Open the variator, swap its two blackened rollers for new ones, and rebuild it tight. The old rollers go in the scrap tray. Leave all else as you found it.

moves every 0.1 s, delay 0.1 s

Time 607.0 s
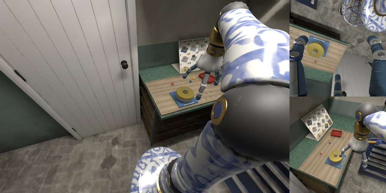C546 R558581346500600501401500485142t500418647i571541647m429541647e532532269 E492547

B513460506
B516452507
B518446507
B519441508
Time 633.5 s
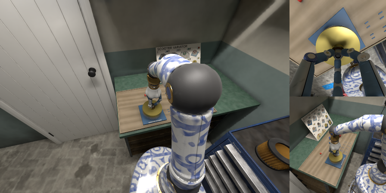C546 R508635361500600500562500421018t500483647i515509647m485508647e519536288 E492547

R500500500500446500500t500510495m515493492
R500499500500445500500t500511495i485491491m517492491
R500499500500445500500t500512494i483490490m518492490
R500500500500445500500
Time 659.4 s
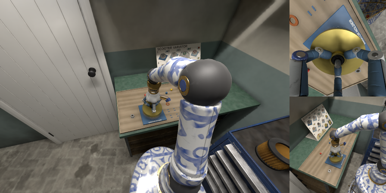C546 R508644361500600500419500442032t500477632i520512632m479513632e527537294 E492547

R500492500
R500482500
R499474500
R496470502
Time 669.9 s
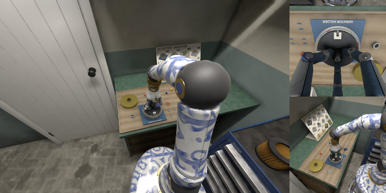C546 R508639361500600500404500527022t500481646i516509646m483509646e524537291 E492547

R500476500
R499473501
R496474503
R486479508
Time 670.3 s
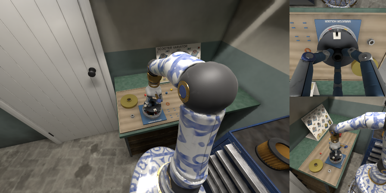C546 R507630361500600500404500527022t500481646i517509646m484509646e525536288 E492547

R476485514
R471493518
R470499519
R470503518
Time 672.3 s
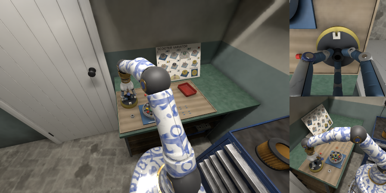C546 R466645385500600500404500527022t500481646i517509646m484509646e505556318 E492547

hold
Rt500514493i483490490m517490490
Rt500505498i494496497m506496497
Rt500499500i500501500m499500500
Rt500499500i501501500m499501500
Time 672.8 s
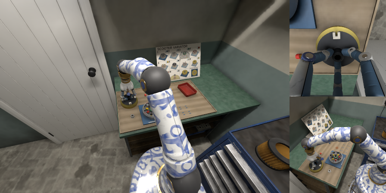C546 R466645385500600500404500527023t500480646i518509646m483510646e505556318 E492547

Rt500498500i501501500m499501500
R500500500t500498500i502501500m499501500
Rt500496500i504502500m496502500
Rm496502500
Rt500497500i503502500
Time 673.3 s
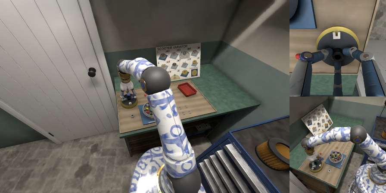C546 R466645385500600500404500527030t500477646i520511646m481511647e505556319 E492547

hold
R501498500
R501487500
R503476498
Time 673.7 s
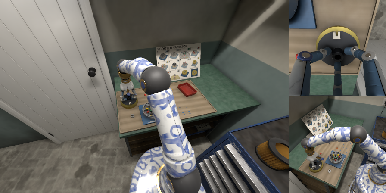C546 R466645385500600500404500527036t500474646i523513646m478513647e505556318 E492547

R513471492
R525472485
R535476479
R541482475
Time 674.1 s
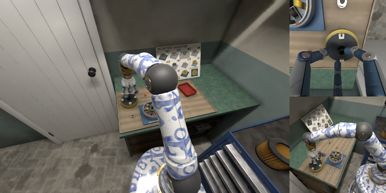C546 R472634382499600500404499527036t500474646i523513646m477513647e510550312 E492547

R544487474
R545489473
R545491473
R543494474
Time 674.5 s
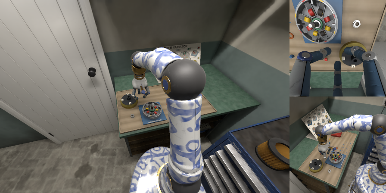C546 R490627371499600501404499527036t500474646i523513646m477513647e519540298 E492547

R537496478
R529497483
R516499491
R505500497
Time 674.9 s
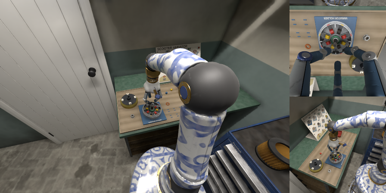C546 R506625362499600501404499527036t500474646i523513646m477513647e525535287 E492547

hold
hold
hold
R498502503504494503500t500502500i498499500m503499500
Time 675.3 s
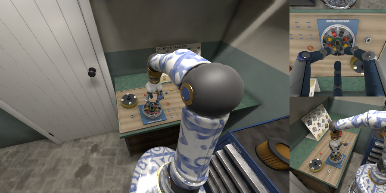C546 R508625361500600500404500527036t500474646i523513646m477513647e526535286 E492547

R495505506510487506500t500508500i493496500m507496500
R494508508514482508500t500505499i495497498m505497498
R493510508517480508500t500518492i478487488m522487488
R495510506516482507500t500503500i497499500m503498500
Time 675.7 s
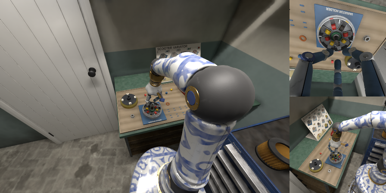C546 R505628364489598514401488505023t500480646i517510645m483510645e527534283 E492547

R497508503513486505500t500500502i501501503
R499505502507492503500t500496504i505503505m494504505
Rt500513494i484491490m516491490
Rt500501501i500500501m500500501
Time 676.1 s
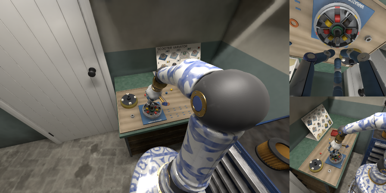C546 R504631366479594526403483486015t500484646i513508646m487507646e528533278 E492547

Rt500508496i490494494m510494494
R500502501t500494503i507504504m493504504
R498512503501500500500
R496522505i506504504
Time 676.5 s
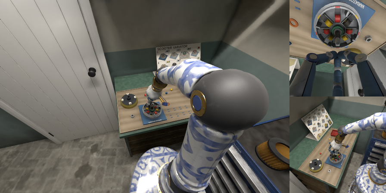C546 R504632367479594527403483486005t500488645i509504644m491504644e528533279 E492547

R497525504
R499523502m499501501
R500517500
R500511500
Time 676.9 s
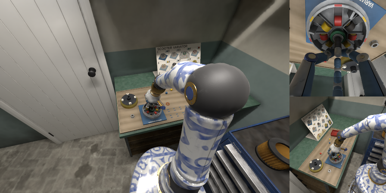C546 R502642368479594527403483486015t500485646i513507647m487507646e527535286 E492547

R500505500
hold
hold
Rt500503500i497499500m503499500
Rt500505500i495498500m505497500
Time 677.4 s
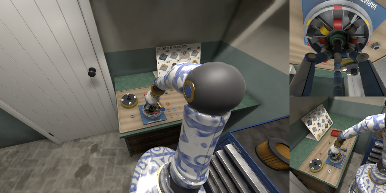C546 R502644368479594527403483486015t500485646i513507647m487508647e527535287 E492547

Ri495497500
Rt500505500i495497500m505497500
Rt500505500i495497500m505497500
Rt500505500i499499499m505497500
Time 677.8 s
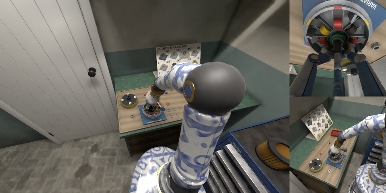C546 R502644368479594527403483486005t500490647i509506647m491505647e527535287 E492547

Rt500502499i495496497m503498498
Rt500506496i490493493m508496494
Rt500510493i485490490m512493490
Rm512493491
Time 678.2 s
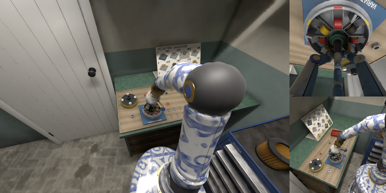C546 R503644368479594527403483486001t500491647i508507648m495503646e527535287 E492547

Ri485489490
Rm510494493
hold
hold
R500497500
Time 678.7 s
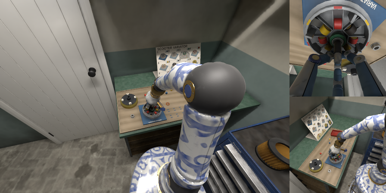C546 R502644368479594527403483485000t500491646i507507647m496502645e527535287 E492547

R500493500
R501483500
R503474502500501499500
R511469508499501498500
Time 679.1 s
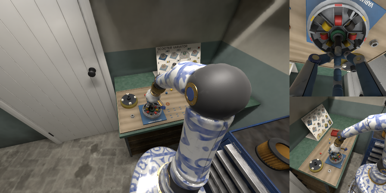C546 R503639368480594528403483486000t500491646i506507647m496502645e527535285 E492547

R521469516499500497500
R532477523499500496500
R540486527499501496500
R543494530499501496500
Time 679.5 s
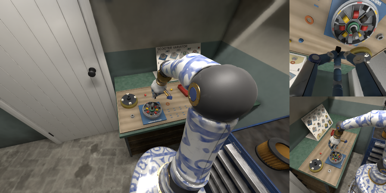C546 R514627376484595526402488486000t500491646i506507647m496502645e529534284 E492547

R543498530499500496500
R543501529499500495500
R544504529499501495500
R543506529499501496500e506514531
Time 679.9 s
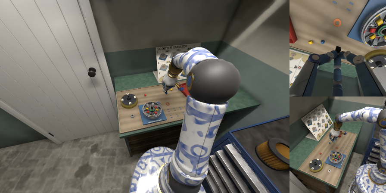C546 R533627389490597524401493487000t500491646i506507647m496502645e532538295 E492547

R543507530500501496500
R541508529500501495500
R542510529500501495500
R542511530500501495500
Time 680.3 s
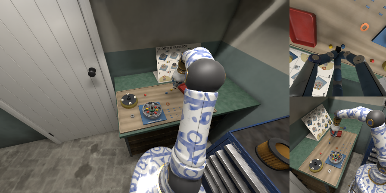C546 R552630402497597522401499488000t500491646i505507647m496502645e536545310 E492547

R542512529500500495500
R542514528500500496500
R539515527500501496500
R533516524500501496500
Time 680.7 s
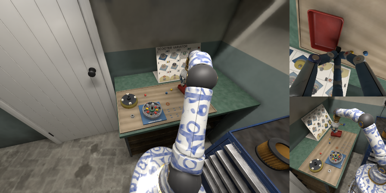C546 R571636414503598521401505489000t500491646i505507647m496502645e543557324 E492547

R524515518500500497500
R512508509501500498500
R504502503
hold
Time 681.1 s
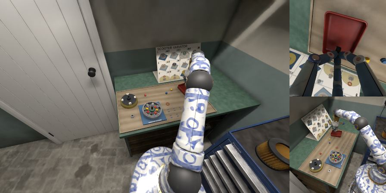C546 R579641420506598520401508489000t500491646i505507647m496502645e548569332 E492547

hold
hold
hold
R501509504t500521487i476482479m522488482
R501517508t500533475i463475458m535481462
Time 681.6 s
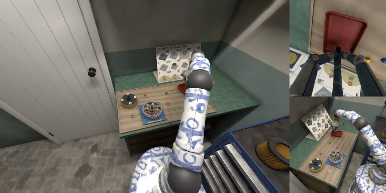C546 R579641421506598521401509489000t500491646i505507647m496501645e548568332 E492547

R501518507t500538465i460472444m540478448
R500514503t500538465i463471446
R500511500i468471450m540481451
R500509500t500538466i469471452m539481452
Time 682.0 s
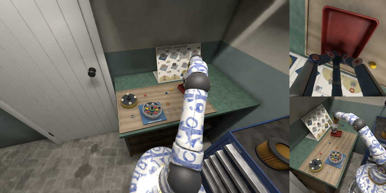C546 R580649423506598521401509489000t500492646i495509642m496498643e549573334 E492547

Rt500529477i476475467m531486469
Rt500508493i497487491m509499493
Rt500491500i518499503m489510503
Rt500490501i522502504m487511504
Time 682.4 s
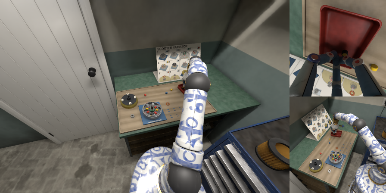C546 R580650423506598521401509489002t500490645i495511642m496498642e549573335 E492547

hold
Ri511500503m493506503
hold
R500498500t500499500
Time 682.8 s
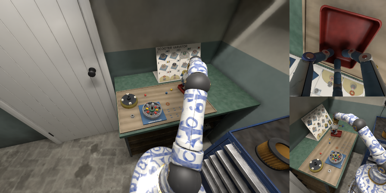C546 R580650423506598521401509489022t500481647i516511646m483509646e549573335 E492547

R499487499i501500500
R495476498499500500500i499500500
R481472495498500500500
R466475492497500501500t500501500
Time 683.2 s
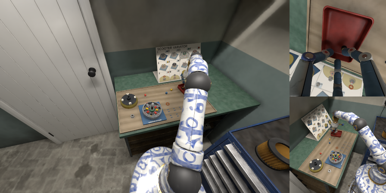C546 R578643422506598520401509489023t500480646i517510647m483509647e548572334 E492547

R456482490496500501500
R452489488496500501500
R450493488496500502500
R448495487496500502500
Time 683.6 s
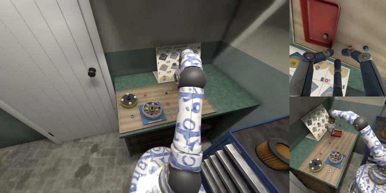C546 R558637417505599515401507489022t500481646i516510647m483509647e539563330 E492547

R449498488496500501500i501500500
R448499488496500501500e475493494
R449499488496500502500e476495495
R449501487496500502500
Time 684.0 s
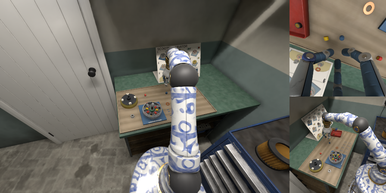C546 R536636412504599510401505489023t500481646i517510647m483509647e529558326 E492547

R449502488496500501500
R449502488496500501500
R449503488496500502500
R451503488496500502500
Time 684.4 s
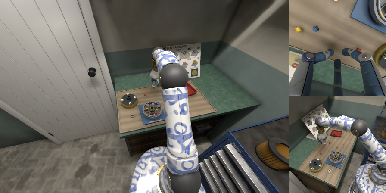C546 R513636406502600504401502489023t500481646i517510647m483509647e520557324 E492547

R459503490497500501500
R468502492498500501500
R482501496
R495501499499500501500
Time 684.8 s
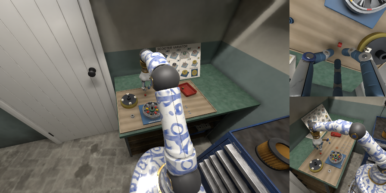C546 R497638402501600501401501489023t500481646i517510647m483509647e513558323 E492547

hold
hold
hold
hold
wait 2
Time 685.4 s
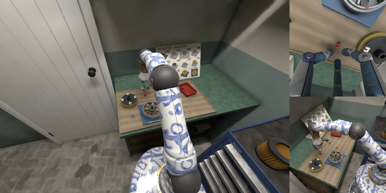C546 R496638402500600500401500489023t500481646i517510647m483509647e513558324 E492547

hold
R501506498507507502500
R501512497513514505500
R500515496517518508500
R500518497519520509500
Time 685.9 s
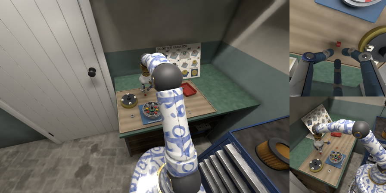C546 R496642402496599513400495502023t500481646i517510647m483509647e513554319 E492547

R500519498515516507500
R500519500509509505500
R499519503504504503500
R499515503
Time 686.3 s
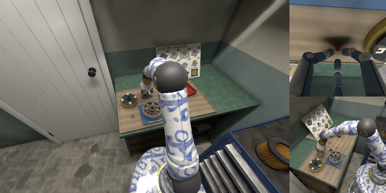C546 R496650402491594532403484520023t500481646i517510647m483510647e514549313 E492547

R499511501
R500509500
hold
hold
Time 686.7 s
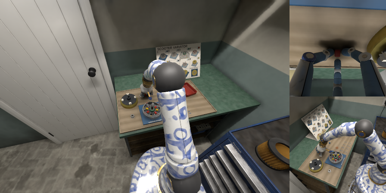C546 R496655403490594532404483521023t500481646i517510647m483510647e514551315 E492547

Rt500499500
hold
Rt500500501i499500500m501500500
R500499500t500504501i496498500m505498500
R500496500
R500495501t500506500i496497500m505497500
Rt500506500i496497500m505497500
Rt500501500i500499500m505497500
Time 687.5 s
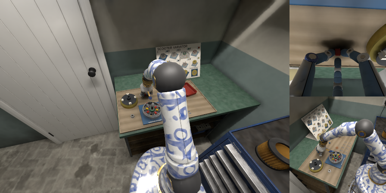C546 R496654403490594532404483520015t500485647i514508647m487508647e514550315 E492547

Rt500500499i500500499m505497499
Rm505497500
Rm505497500
Rt500503499i497498499m502499499
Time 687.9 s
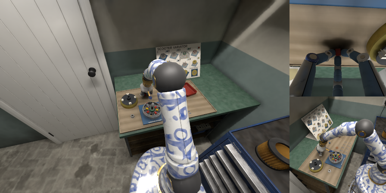C546 R496653403490594532404483520011t500485647i514509647m493504647e514550315 E492547

Rt500507498i493495497m505497496
Rm504498496
hold
Rt500505497i494495497
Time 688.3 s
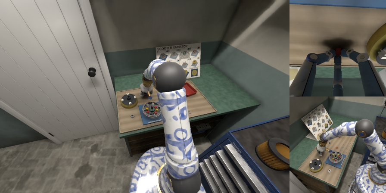C546 R496653403490594532404483520007t500487647i513508647m495503646e514550315 E492547

hold
R500499500t500505497i493494496
R500497500
R501489498500499500500
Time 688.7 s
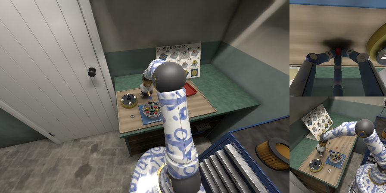C546 R496653403490594532404483520006t500487646i513509647m495503645e514550315 E492547

R501477495500497500500
R503469486500494500500t500506497i493494496
R506466474500491500500
R508467464499489500500t500507497i492493495m504498498
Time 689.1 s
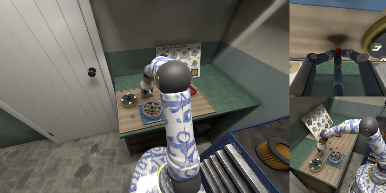C546 R496645400489594532403483516006t500487646i513508646m495503645e517546309 E492547

R509471458499488500500i491493495
R509477455499488500500
R509483453499488500500
R508491458499489500500
